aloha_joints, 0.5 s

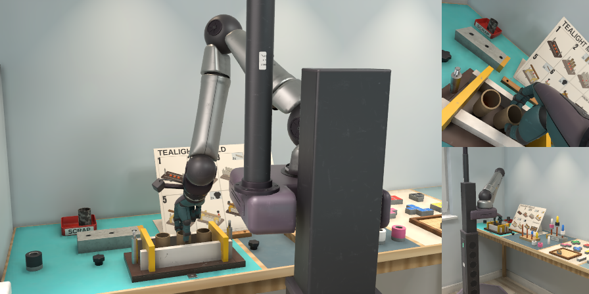R joints -36 54 23 129 53 -52 -17, 308 274 85, 0 0 -100, 98 18 0, 32, tips 16 22 124, 23 70 125, 6 70 126, -10 42 56, -22 42 51. Torso joints 803. Base. Camera -937 355 565, 97 -14 -19, -14 -99 1
[-0.634, 0.946, 0.410, 2.253, 0.920, -0.901, -0.304, 0.34, 0.016, 0.022, 0.124, 0.023, 0.070, 0.125, 0.006, 0.070, 0.126, -0.010, 0.042, 0.056, -0.022, 0.042, 0.051, 0.803, 0.000, 0.000, 0.000]

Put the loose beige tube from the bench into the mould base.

[-0.634, 0.950, 0.409, 2.251, 0.917, -0.903, -0.302, 0.42, 0.015, 0.017, 0.124, 0.024, 0.074, 0.125, 0.006, 0.074, 0.126, -0.010, 0.042, 0.056, -0.022, 0.042, 0.051, 0.803, 0.000, 0.000, 0.000]
